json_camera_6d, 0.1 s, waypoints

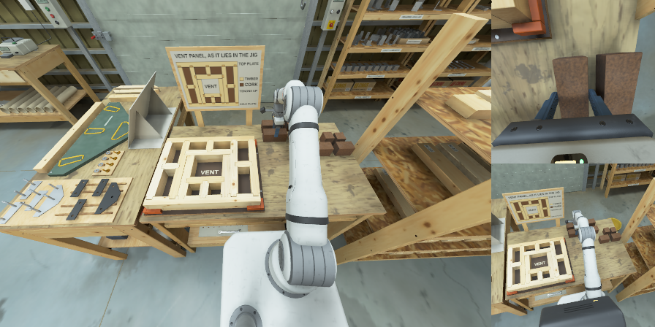R 178 -193 983, 0 61 79, -4 -79 61, 59. Base. Head -2 52. Camera 718, 0 -62 -79
{"arm": {"position": [0.178, -0.193, 0.983], "rotation": [-0.999, 0.038, -0.023, -0.045, -0.791, 0.610], "gripper": 0.059}, "base": [0.000, 0.000, 0.000], "head": [-0.037, 0.907]}

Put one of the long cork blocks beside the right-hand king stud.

{"arm": {"position": [0.178, -0.193, 0.983], "rotation": [-0.999, 0.026, -0.025, -0.036, -0.787, 0.616], "gripper": 0.045}, "base": [0.000, 0.000, 0.000], "head": [-0.036, 0.905]}
